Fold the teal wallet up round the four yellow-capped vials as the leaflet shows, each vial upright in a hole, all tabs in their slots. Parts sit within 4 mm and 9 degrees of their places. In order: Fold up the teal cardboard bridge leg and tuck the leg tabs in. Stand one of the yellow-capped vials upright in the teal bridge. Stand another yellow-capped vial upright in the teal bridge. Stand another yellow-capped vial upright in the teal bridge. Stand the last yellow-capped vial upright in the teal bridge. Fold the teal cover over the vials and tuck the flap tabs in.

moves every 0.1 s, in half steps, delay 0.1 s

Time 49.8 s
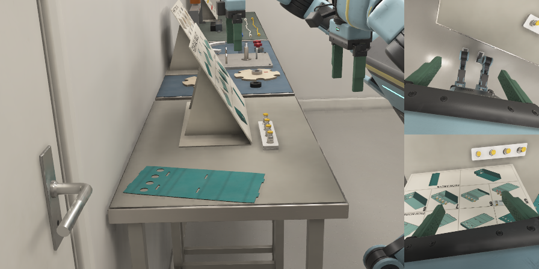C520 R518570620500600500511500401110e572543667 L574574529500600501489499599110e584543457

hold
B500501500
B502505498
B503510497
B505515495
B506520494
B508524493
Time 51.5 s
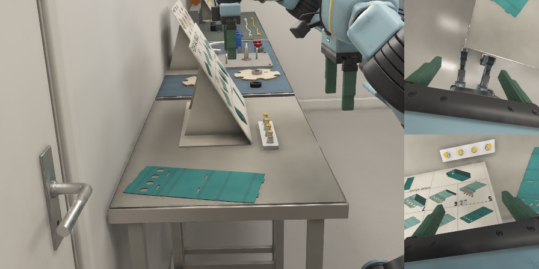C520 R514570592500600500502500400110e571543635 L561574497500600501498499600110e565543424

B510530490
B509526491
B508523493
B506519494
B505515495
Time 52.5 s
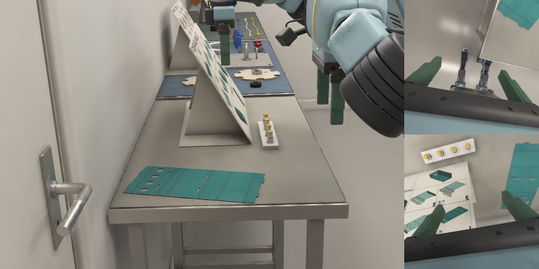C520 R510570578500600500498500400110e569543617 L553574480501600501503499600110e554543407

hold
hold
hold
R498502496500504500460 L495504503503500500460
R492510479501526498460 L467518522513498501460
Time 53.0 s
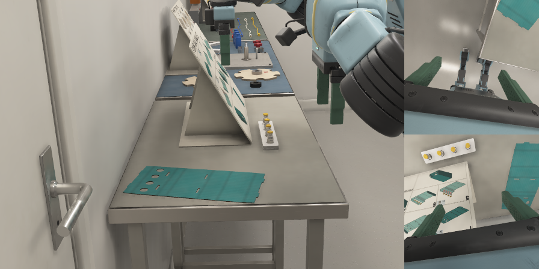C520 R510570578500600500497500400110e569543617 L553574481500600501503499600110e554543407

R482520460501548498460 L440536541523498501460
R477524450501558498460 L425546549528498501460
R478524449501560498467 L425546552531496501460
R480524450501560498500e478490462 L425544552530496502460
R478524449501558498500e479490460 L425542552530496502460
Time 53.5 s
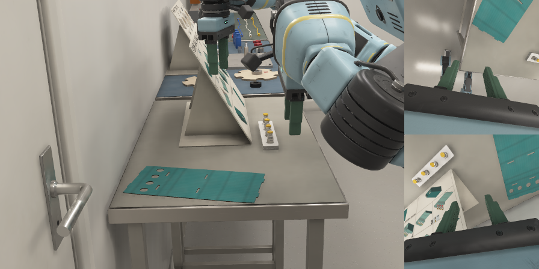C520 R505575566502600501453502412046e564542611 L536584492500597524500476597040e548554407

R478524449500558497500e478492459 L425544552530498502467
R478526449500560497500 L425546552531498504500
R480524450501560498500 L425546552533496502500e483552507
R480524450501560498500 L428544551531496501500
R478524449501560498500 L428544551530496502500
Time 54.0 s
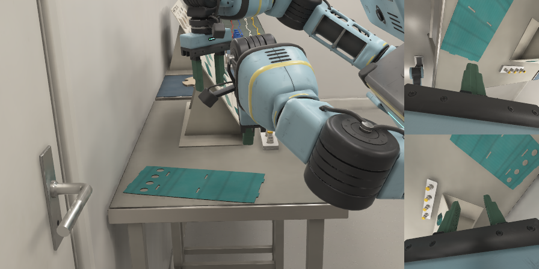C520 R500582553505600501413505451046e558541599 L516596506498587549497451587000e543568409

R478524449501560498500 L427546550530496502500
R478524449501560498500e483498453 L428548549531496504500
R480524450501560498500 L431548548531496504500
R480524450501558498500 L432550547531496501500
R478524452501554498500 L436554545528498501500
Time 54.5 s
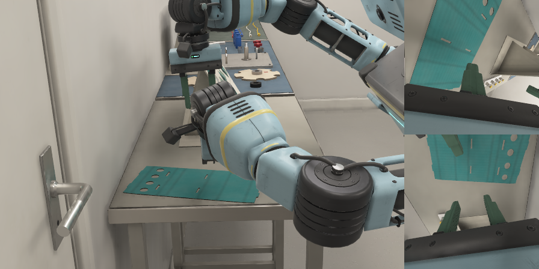C520 R494588539507600499400507505046e553541586 L497608519495570571495429570000e539584414

R480520459500536500500 L451550534519498503500
R487514470 L469542520
R496508483 L485524511
R500502494
hold
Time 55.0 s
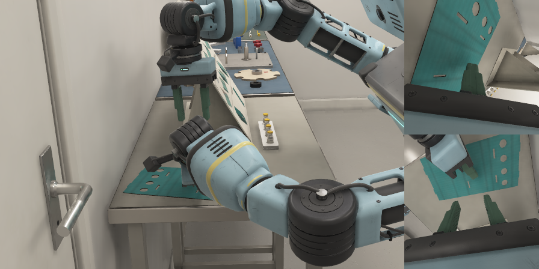C520 R490592531507600498404507526046e549544577 L487619525493562578495421561000e537597422

hold
R493514502 L500508500
R486530504 L501518498500498500500
R483540504 L501526498e502506494
R485538505 L503524500
R486536504 L509514502
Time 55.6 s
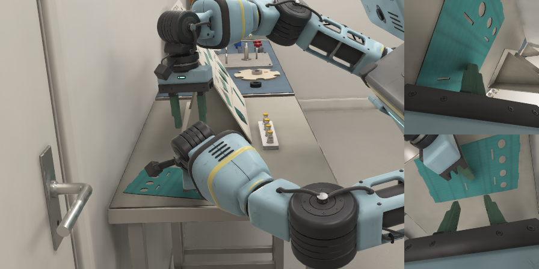C520 R488598531507600498404507526046e547547577 L487622525492562578494421562000e538598421

R486538504 L520512502
R486540504 L541512502
R489540504 L561512500
R492538503 L571514501
R492538503e494514495 L572512502500500497500e509496471
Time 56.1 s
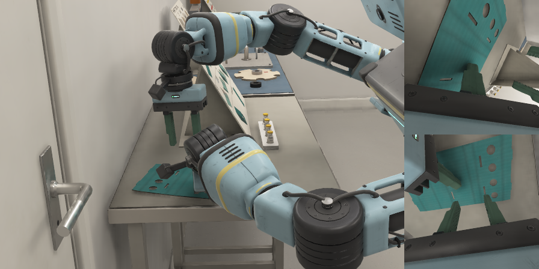C520 R485608532507600498404507526046e545552577 L494622525491561579495421561000e539598416

R492538503 L572512502e508494473
R494538500 L571512501e508496475
R497532500 L560512502
R497524500 L544512501
R499512502 L527512503
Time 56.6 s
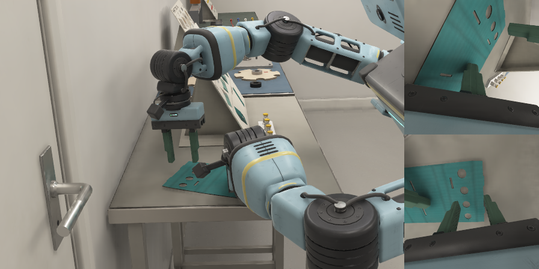C520 R483618533507600498404507526046e543556577 L511622525490560579494420560000e541596409

L514512502
hold
R500500500
R500502500
R502506504500504500500 L503504500
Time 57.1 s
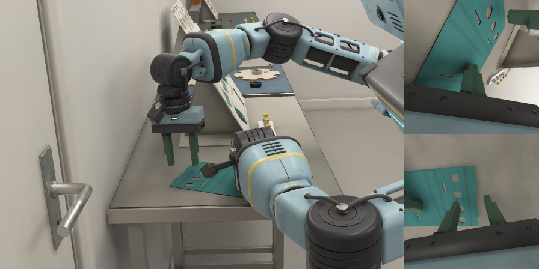C520 R483620533506600498404507526046e543557577 L514623525491560579494420560000e542597408

R506510508501508498500 L501498498
R508510512501508498500 L500488500
R506510511500508500500 L497480497498504499500
R506512511500510500500 L489484479500510500500
R508512509500510500500 L479496460500516500500
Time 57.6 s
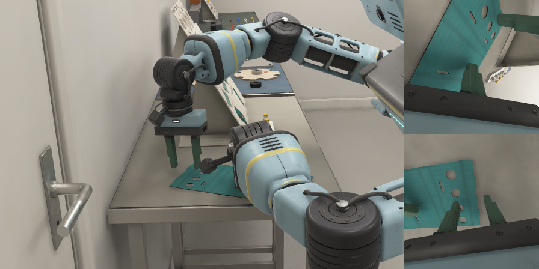C520 R485622535507600498406507532046e543557580 L514620524493561579495421561000e541595409

R508512509500508500500 L474502451498518499500
R506510511500508500500 L476504452498518499500
R506508508 L485510471500512500500
R505508507 L495520490
R502512504 L500526500
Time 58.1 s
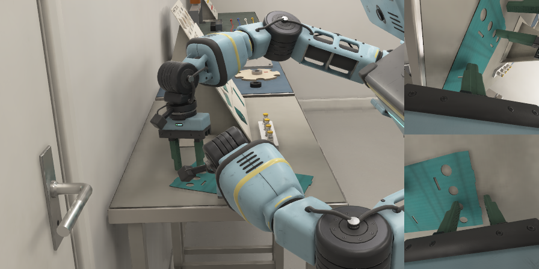C520 R487625537507600498408507538046e544557584 L508621514504561579503421561000e544599405

R502514501 L500526500
R500510500 L500524500
hold
hold
R508504497
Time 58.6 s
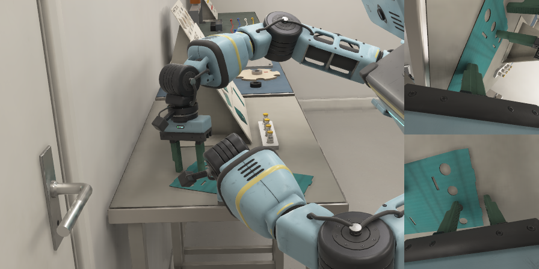C520 R487626538506600498408506538046e544557584 L508623514504560580504420560000e544601404

R515504495 L500524500
R517504493
R511502494
R505496497
R503492497
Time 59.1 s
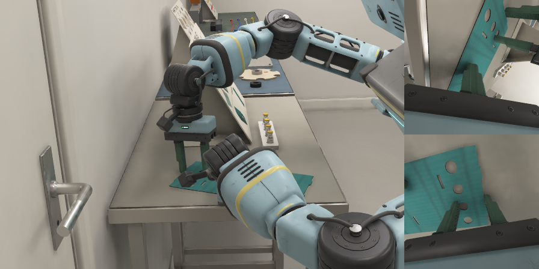C520 R489626537506600498408506538048e545556586 L508623514504560580504420559000e545601404

R498496499
R496502499
R498506499
R501506498498500499500
R504506498
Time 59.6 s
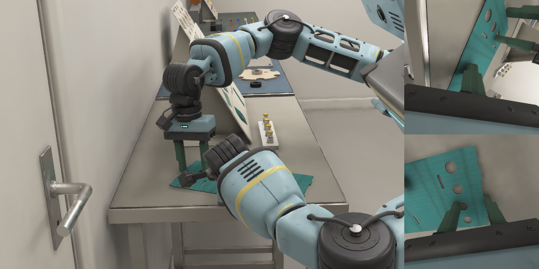C520 R489626537506600498408507538047e545556585 L508623514504560580504420559000e545601404

R505502497
R505496497
R505490497
R505484497
R507480495
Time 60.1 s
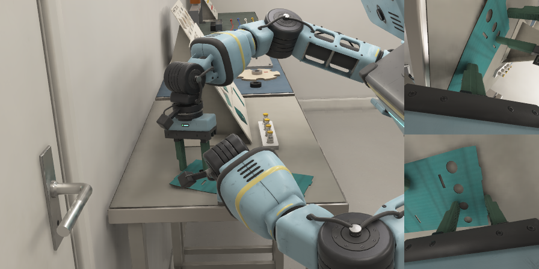C520 R490625537506600498408506539048e545556586 L508623514504560580504420559000e545601404

R508472494492500493500
R512464492486500488500
R519460490479502487500e508494521
R525462487474502485500e512496529
R532464485469504484500
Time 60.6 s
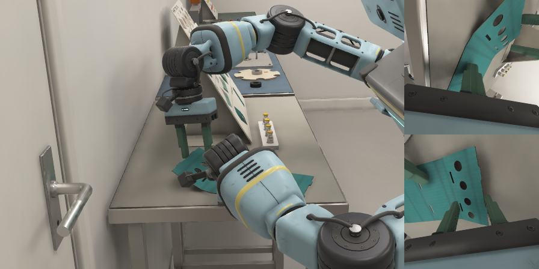C520 R492615536511598487409516539048e547554588 L508623514504560580504420559000e545601404

R530470487471504485476
R515480492480504490500
R501494498487502494460
R489502504494500498470
R482508508498500499500
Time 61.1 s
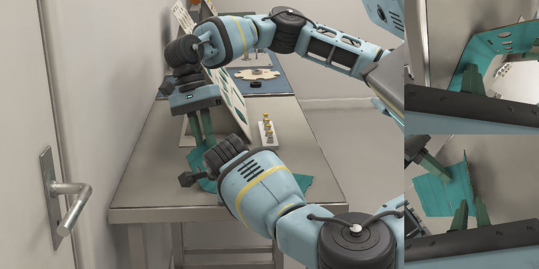C520 R496610534519593468412531537008e549555596 L508623514504560580504420559000e545601404

R485506505
hold
hold
hold
R496504502505500515500
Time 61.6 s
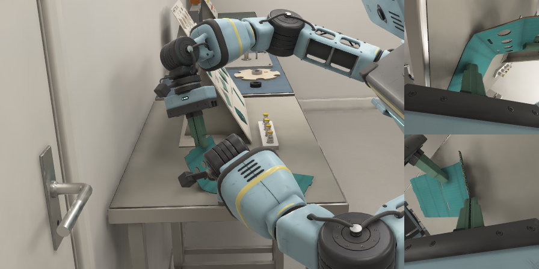C520 R494611535520593468413531537001e548557595 L508623514504560580504420559000e545601404

R493508502512500529500
R493510502515500534500
R492512503515498534500
R488516505515498534500e515488519
R485522508513500533500e508504521
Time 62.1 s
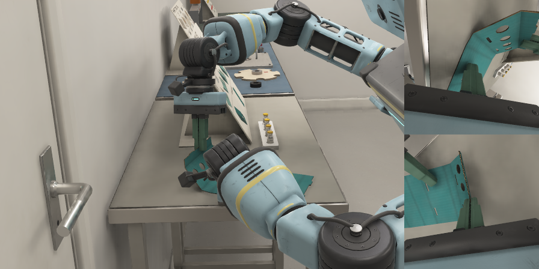C520 R493613535494597479408503539001e552551599 L508623514504560580504420559000e545601404

R488520505512500529500e505508518
R492516503510498525500e502512515
R492514503511498523500e501514514 Le497496503
R492516503511500523500e502504507
R495516503512500526500e502504507
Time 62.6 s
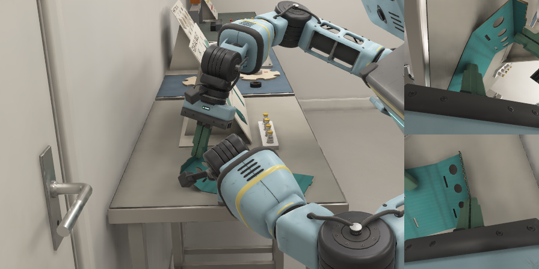C520 R491617536469594489411475538001e553553603 L508623514504560580504420559000e544601404

R495514503513498530500e501508508
R496514502515500532500e496514505
R497512503516500533500e493518502
R497510503515500532500
R497510503513500530500
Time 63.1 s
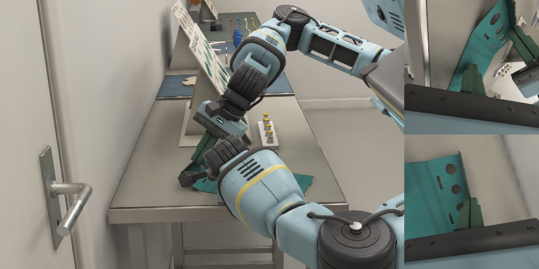C520 R490619536442581501423445532001e553555604 L508623514504559580504420559000e544600404

R497510503513500530500
R499504502513500530500
R508484497513500527500
R521466492513500525500
R541458483510500519500e498490487
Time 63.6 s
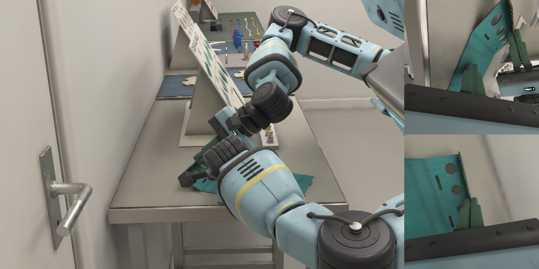C520 R491618536421561509443422525001e551555601 L508623514504560580504420559000e544600404

R561462476507500514500e495496488
R572482473505498510500e493490472
R570500471506498508500e487490460
R548498481505500504500 L498524499
R522486493
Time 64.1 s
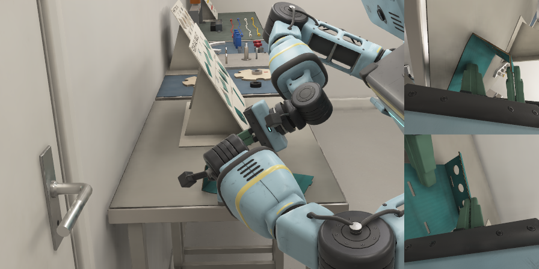C520 R507610529413549512454413519001e549552594 L508623514504559580504420559000e544601404

R513478498
R515480498
R511488499
R500494503500500497500
R479500511495500488500
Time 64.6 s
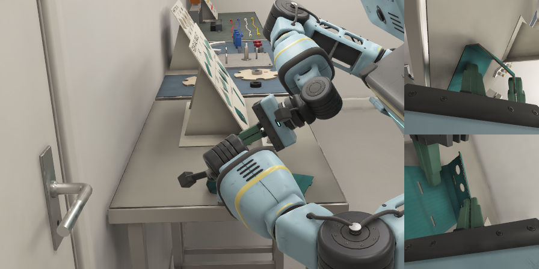C520 R510607527414549512453414520001e549550592 L508623514504559580504420559000e544601404

R460506521491500476500
R452512524488500471500
R453512523488500471500e514512542
R470508516493500481500
R488504508
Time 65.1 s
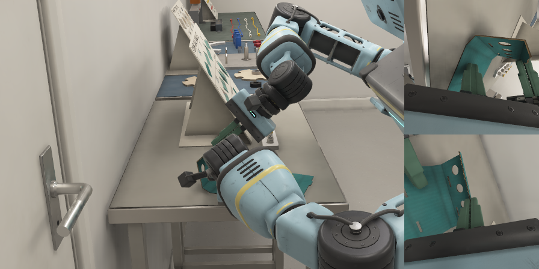C520 R500608532426567506437427527001e552553602 L508623514504559580504420559000e544600404

hold
hold
R502500501496502483521
R502496501494504468530
R499498502492504464500
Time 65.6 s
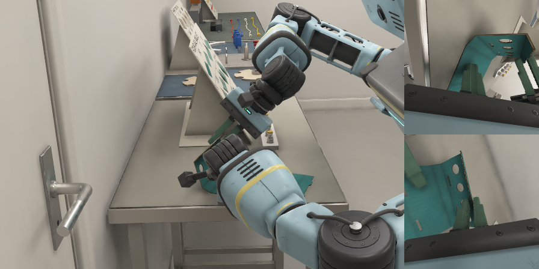C520 R500608532432573506431434529016e553553603 L508623514504559580504420559000e544600404

R497506497491504465517 L498522499
R496510499492504466500 L500512500
R497510500492502466508 L500500500
R503514497492502466500 L501490498
R508520497492502466509e491512492 L505482497
